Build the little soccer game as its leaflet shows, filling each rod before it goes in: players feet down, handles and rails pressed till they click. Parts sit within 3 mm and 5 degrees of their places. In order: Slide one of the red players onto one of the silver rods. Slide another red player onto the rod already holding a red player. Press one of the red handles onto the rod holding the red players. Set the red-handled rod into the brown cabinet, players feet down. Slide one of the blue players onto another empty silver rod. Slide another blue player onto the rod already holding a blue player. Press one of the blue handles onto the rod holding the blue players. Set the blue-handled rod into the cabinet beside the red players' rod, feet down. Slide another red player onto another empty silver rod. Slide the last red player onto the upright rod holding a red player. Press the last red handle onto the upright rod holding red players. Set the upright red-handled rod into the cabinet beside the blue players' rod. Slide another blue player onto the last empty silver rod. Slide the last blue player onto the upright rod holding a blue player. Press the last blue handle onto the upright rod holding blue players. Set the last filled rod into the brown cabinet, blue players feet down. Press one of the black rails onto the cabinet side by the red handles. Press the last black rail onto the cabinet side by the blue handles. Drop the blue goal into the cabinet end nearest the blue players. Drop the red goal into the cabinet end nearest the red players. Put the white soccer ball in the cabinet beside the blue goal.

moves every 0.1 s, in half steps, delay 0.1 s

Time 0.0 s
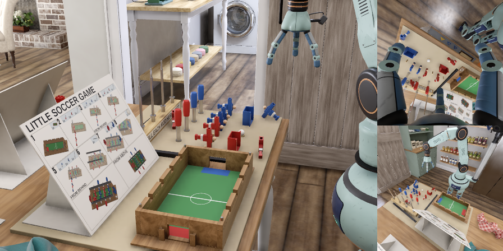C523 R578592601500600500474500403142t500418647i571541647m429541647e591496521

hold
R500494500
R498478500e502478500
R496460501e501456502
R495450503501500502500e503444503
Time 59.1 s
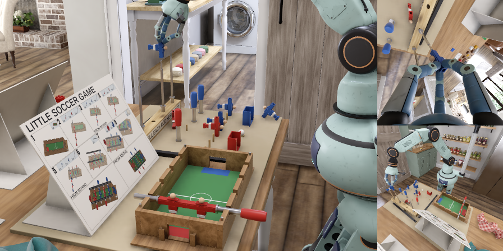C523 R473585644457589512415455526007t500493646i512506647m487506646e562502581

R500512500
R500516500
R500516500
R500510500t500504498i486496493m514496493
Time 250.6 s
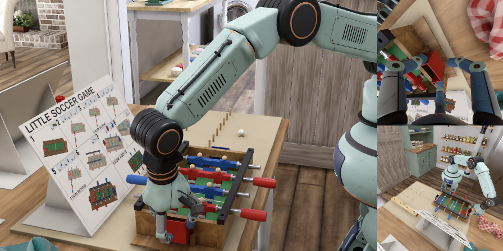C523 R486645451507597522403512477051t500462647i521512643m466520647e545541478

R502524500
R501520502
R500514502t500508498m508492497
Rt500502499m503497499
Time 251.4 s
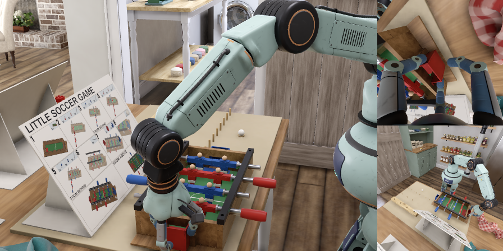C523 R486649451507597523403512478056t500460646i522513643m464521646e545544478

Rt500491500i517510503m492504500
Rt500496500m497501500
Ri507504501
hold
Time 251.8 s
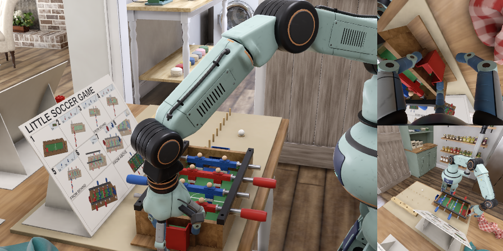C523 R486649451507597522403512477080t500451646i540523646m457524647e545544478

hold
Rm501500500
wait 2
R499492496
R498480491
R497464489
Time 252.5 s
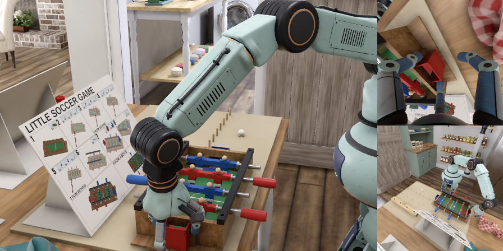C523 R486648450507597522403512477080t500452646i541523646m458524647e545544478

R498452493500502500500t500506500i495497500m505497500
R502446517498508500500t500512500i490494500m510494500
R509446548499516498500t500512500i490494500m510494500
R515454578499522498500t500512500i490494500m510494500
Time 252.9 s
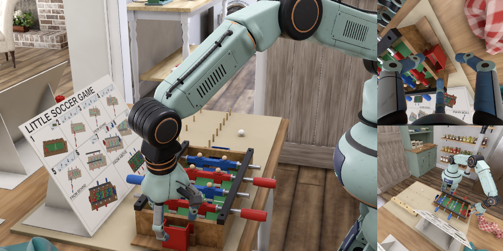C523 R486638452508597521402512481065t500460647i535520646m464521647e546538479

R522464600499528498500t500510500i491495500m510494500
R526476610497532495500t500503499i496498499m505497499
R529482613497532495500t500504500i497498500m503498500
R531488613499534496500i498499499m503499499
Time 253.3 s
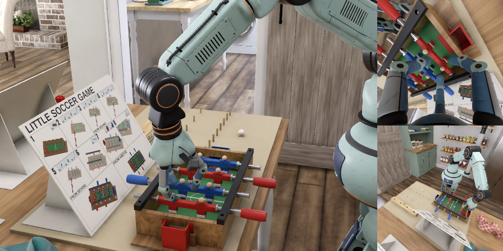C523 R492630477515598516401514505045t500469646i526515646m474515646e548520496

R534492612499536498500t500506499i493496498m507496498
R534496612499536498500t500501500i499499500m502499500
R532498611500538498500t500504499i495497499m505497499
R533500614500540500500t500498501i502501502m498501502
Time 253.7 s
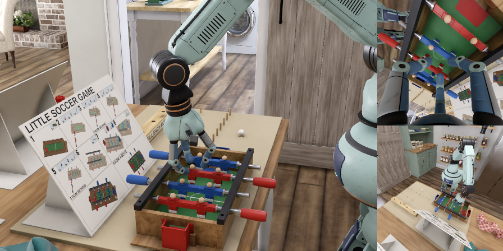C523 R498629498519598511405516528036t500473646i523513645m478513645e550513506

R534502612500540502500m498501501
R534504610500540502500
R536506610500542502500t500499500
R536508610501544502500
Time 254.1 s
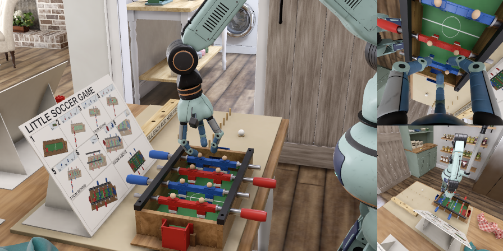C523 R505630523520598503418515556039t500472647i524513647m476514647e553507521

R537510608501544502500
R537510608503544505500
R537510608503544505500
R538512609503546505500
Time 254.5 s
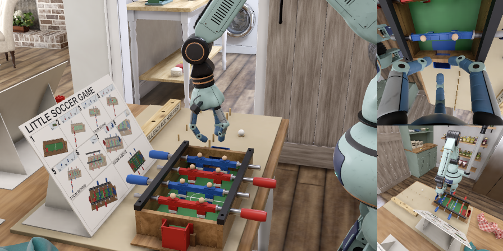C523 R513632547517598497441512580040t500472646i524514647m476514647e557504535

R539514607505546505500
R539518607505544505500
R540520609504544507500
R541520605506544508500
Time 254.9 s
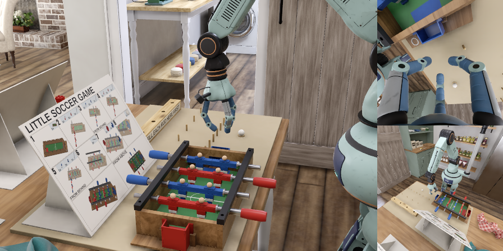C523 R523636574510599494476509597040t500472646i524514647m476514647e563505552

R542520603507544506500
R542524603507544506500
R544530604508544508500
R544532596509540506500
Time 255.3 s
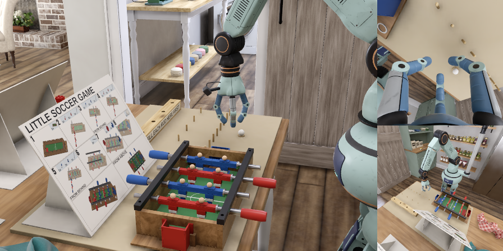C523 R530641594504600495504505600040t500472646i524514647m476514647e566507562

R544532587507536506500
R532526562505526503500
R519518538506516501500
R508508517
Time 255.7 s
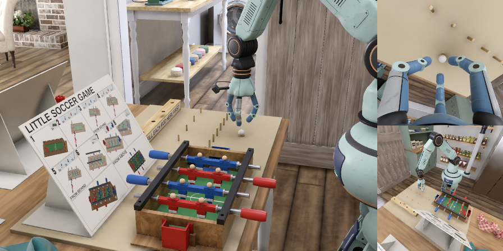C523 R538647610500600498528502596040t500472646i524514647m476514647e570512574

R503502505
R500500500500500500500
hold
hold
R500506500
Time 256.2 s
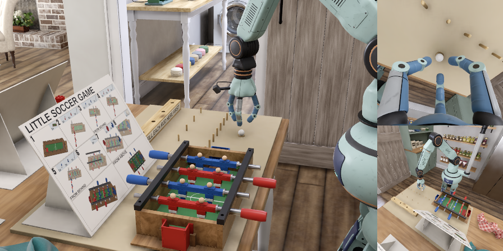C523 R539648612499600499530501596040t500472646i524514647m476514647e570513575

R500514498
R502526499
R502532499502500500500
R502534500
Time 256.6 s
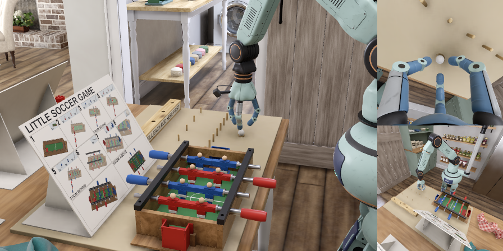C523 R539652612500600499530501596040t500472646i524514647m476514647e569515576

R500532498t500505500i495497500m504497500
R500524500
R500514500t500505500i495497500m504498500
R500506500t500505500i495497500m505498500
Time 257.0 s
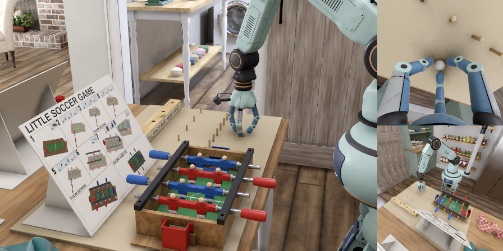C523 R539658611499600500530500596032t500476646i520511647m479512647e567519578

Rt500505500i495497500m504498500
Rt500505500i495497500m504497500
Rt500505500i495497500m504497500
Rt500505500i494497499m504497500
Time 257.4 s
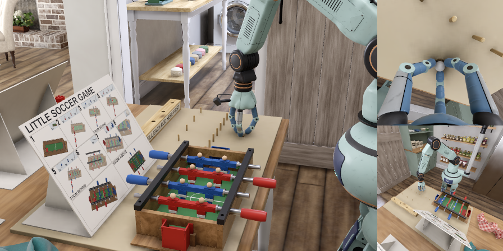C523 R539658611499600500530500596021t500482647i515509647m483509647e567520578

Rt500499500i499500499m505498500
R500498500t500503498i495497497m504498498
R500492500t500506497i491494496m508496496
R500482500500498500500i492495496m506497496
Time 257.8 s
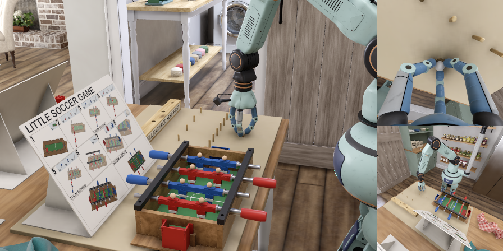C523 R539658611499600500530500596018t500482647i514508647m485508647e567519578

R500466498
R500454498502494500500
R500454492504482499500
R500460485507470498500t500505498
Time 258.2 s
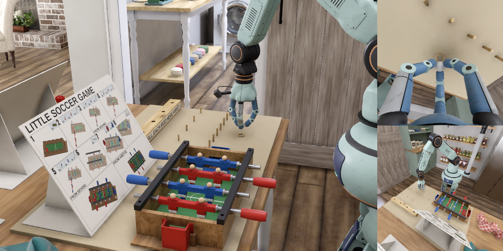C523 R539649611499600502523498597018t500483647i514508647m485508646e570512574

R499464479511458499500
R499470473513450497500
R500476469513446497500
R498480467511446497500
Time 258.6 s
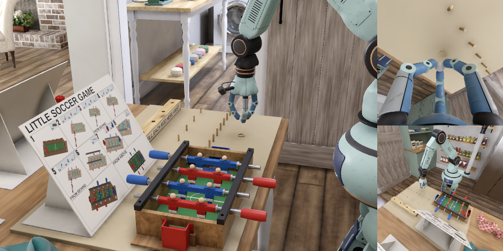C523 R539643606499600510493490599018t500483647i514508647m485508646e571507568

R501484465509446496500t500506497i492495496m507496496
R501486465509446498500t500507497i492494495m508496496
R499486463509444498500i491494495m508495496
R500490461507444498500
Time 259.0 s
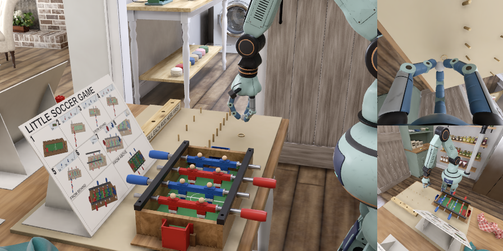C523 R539639599495599516453483587017t500483646i514508647m485508646e573501561

R500492461507444498500
R502494461507446498500
R502496461505446497500
R500498459504444499500
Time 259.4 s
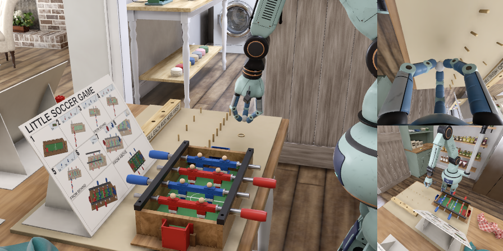C523 R539637591490598519422480559017t500483646i514508647m485508646e574498556

R500500459504444501500
R500502459504444501500
R500502459504444501500
R501504457502444500500
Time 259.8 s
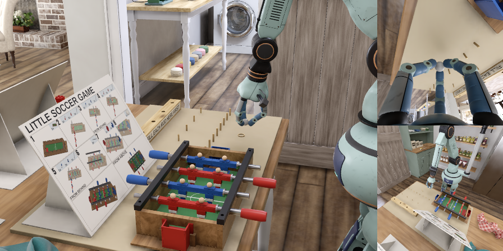C523 R539637582482597517405479521017t500483646i514508647m485508646e575495553

R501506455502444500500
R501508457500444502500
R501510457499444504500i492493496
R500510459499446504500
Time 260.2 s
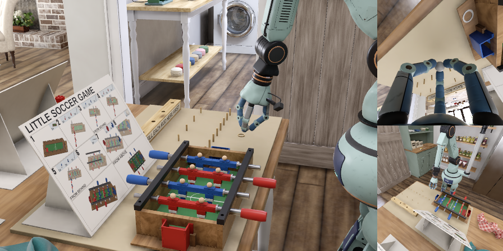C523 R538638571475596508406478474017t500483646i514508647m485508646e575495551

R500510459499446504500
R500512459499446506500
R498514458496446507500
R498516458496444507500t500505498i494495497m505497498
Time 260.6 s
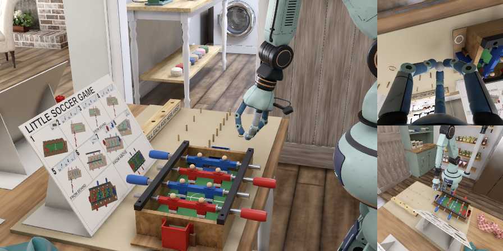C523 R538640563471596498422475443017t500483646i514507647m485508646e574496551

R498516460496444507500
R498518460494446509500
R497518462493448511500
R496518466493452511500
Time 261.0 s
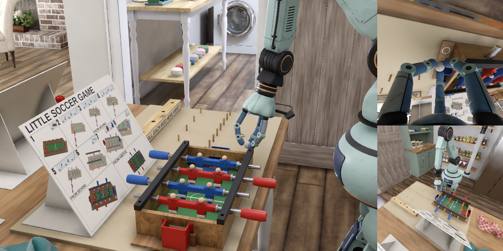C523 R538644554469594482453469417018t500483647i514508647m485508646e570499554

R498514477494464507500
R498510485497476505500
R500506492
hold
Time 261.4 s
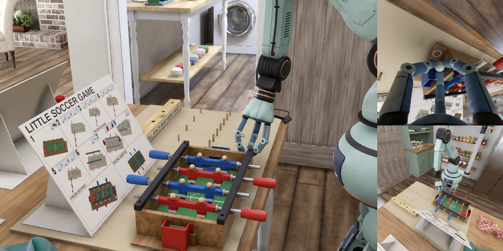C523 R537647549470591473475465410018t500483647i514508647m485508646e567503557

R500500500
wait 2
R498506500500498500500
R496514499
R494526499
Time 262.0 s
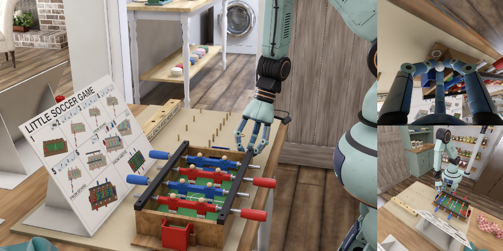C523 R537647549470591472476465410018t500483647i514508647m485508646e566504557

R490532498502500500500
R490532498
R494528499
R498520500
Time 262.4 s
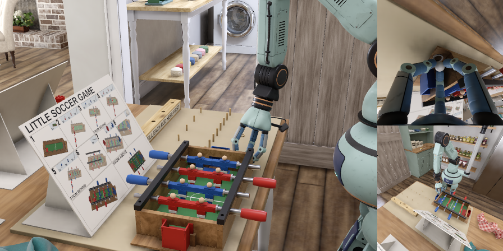C523 R535654548470592473476465409018t500483647i514508647m485508646e561510559

R498510500t500505498i495496497m504497498
Rt500501500i498499499m501499499
Rt500498501i501500500m499500500
Rt500496501i503501500m497501500
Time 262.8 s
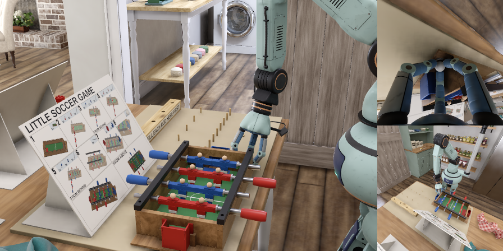C523 R535656548470592473476465409018t500483646i514509647m484509647e559512560

Rt500495501i503501500m497501500
hold
Rt500495501
Rt500494501
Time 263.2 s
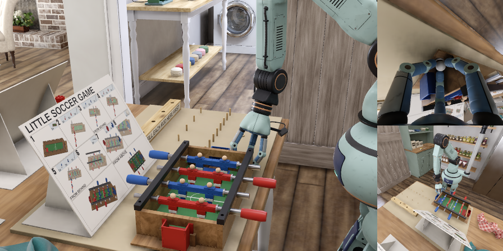C523 R535656548470592473476465409022t500483646i517510647m482510646e559512560

Rt500493502
Rt500493502i501501500
Rt500492502
Rt500492503m499501500
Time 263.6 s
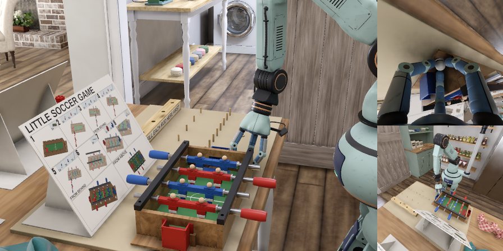C523 R535656548470592473476465409023t500481645i517509647m482510646e559512560

Rt500491503i501501500
hold
Rt500491503i501501500
Rt500490504
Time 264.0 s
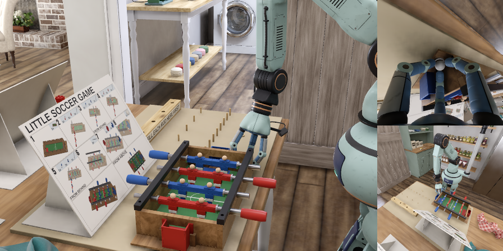C523 R535656548470592473476465409024t500480645i518509647m482510646e559512560

Rm498501501
Rt500489504
hold
Rt500490503
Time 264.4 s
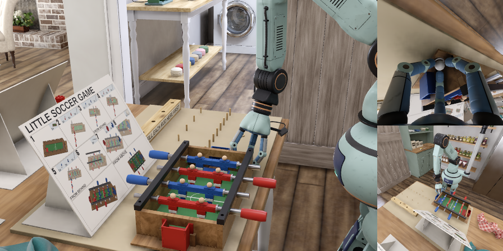C523 R535656548470592473476465409025t500480646i518509647m482510646e559512559

Rt500505499
Rt500508498
hold
Ri499500500
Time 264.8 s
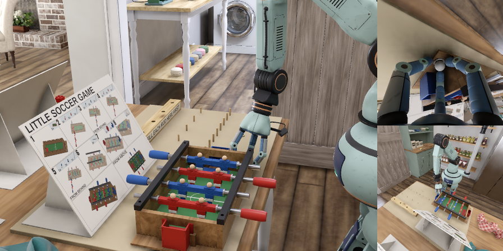C523 R535656548470591473476465409028t500475648i519510647m482510646e559512560

hold
hold
hold
R500494500
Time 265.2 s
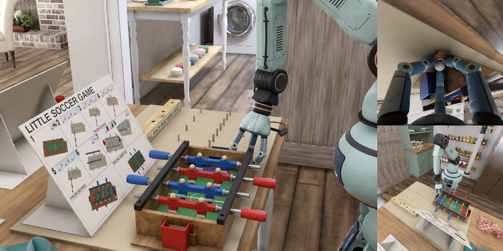C523 R535656548470591473476465409026t500478647i518510647m482510646e559512560

R501486502
R505472503
R507458504i502501500m501500500
R509448506i501501500
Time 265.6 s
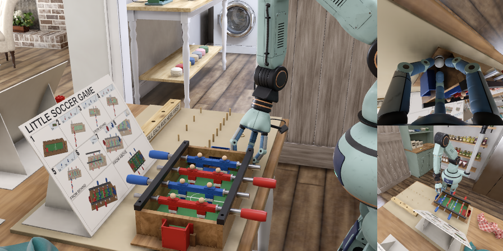C523 R535653549470592473476465409027t500478647i518510647m481511647e562509559

R507444506t500495500i506503500m496503500
R505440503t500484500i514508500m486508500
R502432500
R500430500
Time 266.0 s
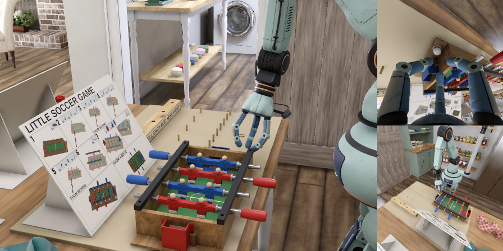C523 R537641550470592473476466409038t500472647i523513647m477513647e571498554

R500430500
R500432500
R500436500
R500448500
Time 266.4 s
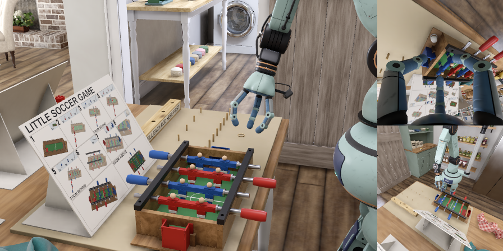C523 R537623550470592473476466409059t500462647i532518647m467518647e587486544

R500466500
R498484500
hold
hold
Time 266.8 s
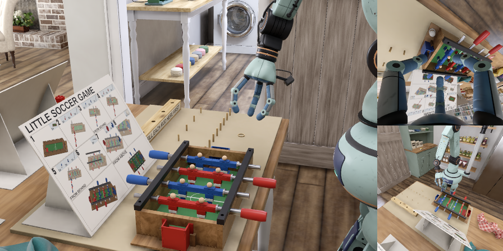C523 R537617550470592473476466409059t500462647i533518647m467519647e591484541

hold
hold
hold
hold
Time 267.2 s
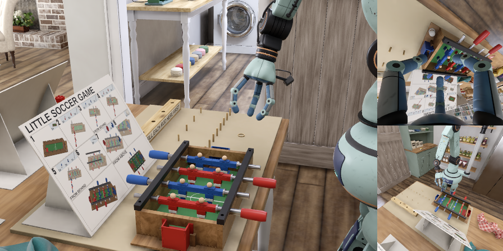C523 R537617550470591473476465409059t500462647i533518647m467519647e591484541

hold
hold
hold
hold
